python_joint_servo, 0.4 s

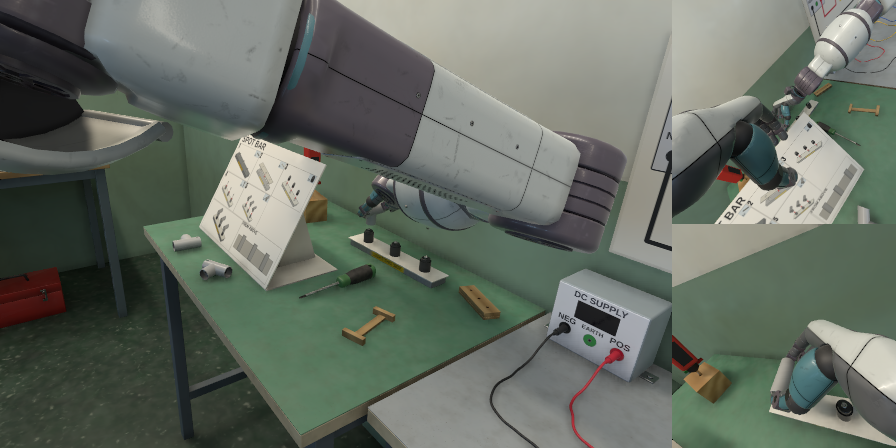R joints 80 37 -86 85 25 -31 117, 875 -38 112, 25 69 -68, 94 -35 -1, 32, tips 22 22 153, 22 93 154, 9 56 78. L joints 85 52 -61 115 78 -70 9, 650 126 334, 0 0 -100, -64 77 0, 54, tips 21 -20 153, 30 -95 155, 6 -95 155. Torso joints 523. Base. Camera -121 -499 496, 81 46 -37, 51 -86 4
right.servo_j([1.402, 0.642, -1.494, 1.484, 0.433, -0.538, 2.036])
right.gripper.move(0.032)
right.move_thumb(0.022, 0.022, 0.153)
right.move_index(0.022, 0.093, 0.154)
right.move_middle(0.009, 0.056, 0.078)
left.servo_j([1.486, 0.914, -1.057, 2.012, 1.356, -1.220, 0.153])
left.gripper.move(0.054)
left.move_thumb(0.021, -0.020, 0.153)
left.move_index(0.030, -0.095, 0.155)
left.move_middle(0.006, -0.095, 0.155)
torso.move(0.523)
base.move(0.000, 0.000, 0.000)

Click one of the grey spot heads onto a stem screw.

right.servo_j([1.401, 0.640, -1.491, 1.485, 0.429, -0.540, 2.037])
right.gripper.move(0.017)
right.move_thumb(0.023, 0.046, 0.148)
right.move_index(0.024, 0.070, 0.149)
right.move_middle(0.009, 0.056, 0.079)
left.gripper.move(0.055)
left.move_middle(0.006, -0.095, 0.154)
